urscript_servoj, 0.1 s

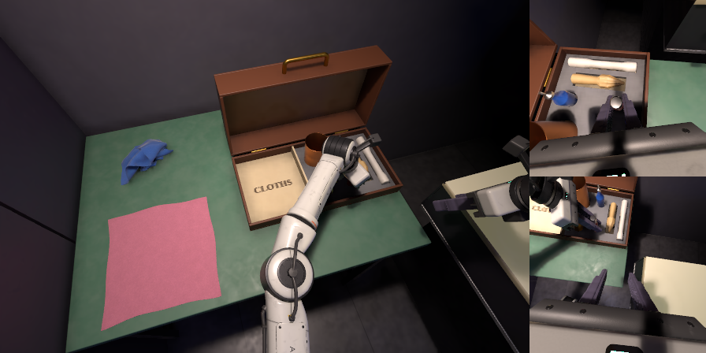R joints 139 35 -115 95 -65 77 -141, 518 -158 1021, 37 9 -93, 24 -97 0, 50. L joints 99 4 -99 36 -62 66 -33, 685 -10 868, 24 -44 -87, -88 -48 0, 21. Torso joints 208. Base. Camera 253 280 1584, 53 -1 -85, -3 -100 -1
servoj([2.4292, 0.6179, -1.9999, 1.6547, -1.1362, 1.3461, -2.4585]) # right
rq_move(155) # right
servoj([1.7263, 0.0662, -1.7336, 0.6227, -1.0831, 1.1602, -0.5719]) # left
rq_move(214) # left
set_torso([0.208])
set_base([0.000, 0.000, 0.0000])

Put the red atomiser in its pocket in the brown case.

rq_move(184) # left
